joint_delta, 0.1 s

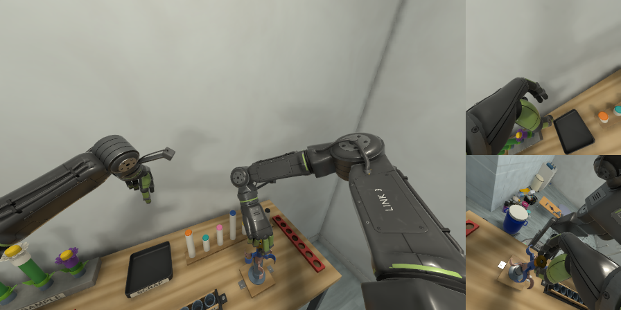R joints -66 140 49 96 133 -91 -139, 373 -250 196, -1 -1 -100, -100 2 1, 21, tips 16 29 124, 24 66 125, 6 65 126, -10 43 56, -22 42 51. L joints 89 20 -70 86 54 -92 58, 588 54 331, 0 0 -100, -100 0 0, 36, tips 15 -21 124, 24 -72 125, 6 -73 125, -10 -40 66, -21 -39 60. Torso joints 449. Base. Camera 109 -38 670, 82 -36 -44, -40 -92 0

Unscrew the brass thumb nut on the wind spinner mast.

R510552499542408457342485t498521493i498489497m500490496r500500500l500500500 L501500500500501499500501t500500500i500500500m501500500r500499500l500500500 B500500500
